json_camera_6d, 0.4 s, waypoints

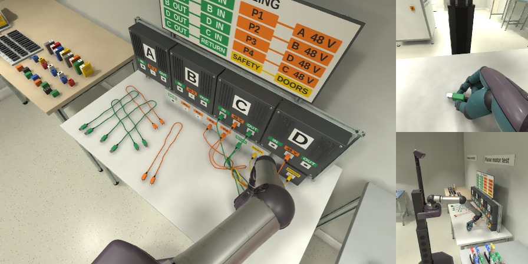R 201 353 911, 22 89 39, -90 34 -27, 1, tips 14 36 124, 18 59 125, 6 45 63, -10 42 56, -22 42 51. Base. Camera 1760, 3 -56 -83
{"arm": {"position": [0.201, 0.353, 0.911], "rotation": [0.372, 0.294, -0.881, -0.901, 0.342, -0.267], "gripper": 0.001, "thumb": [0.014, 0.036, 0.124], "index": [0.018, 0.059, 0.125], "middle": [0.006, 0.045, 0.063], "ring": [-0.010, 0.042, 0.056], "little": [-0.022, 0.042, 0.051]}, "base": [0.000, 0.000, 0.000]}

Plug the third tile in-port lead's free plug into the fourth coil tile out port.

{"arm": {"position": [0.202, 0.342, 0.897], "rotation": [0.373, 0.292, -0.881, -0.899, 0.347, -0.266], "gripper": 0.000, "thumb": [0.017, 0.058, 0.115], "index": [0.020, 0.037, 0.116], "middle": [0.006, 0.045, 0.062], "ring": [-0.010, 0.042, 0.056], "little": [-0.021, 0.042, 0.051]}, "base": [0.000, 0.000, 0.000]}
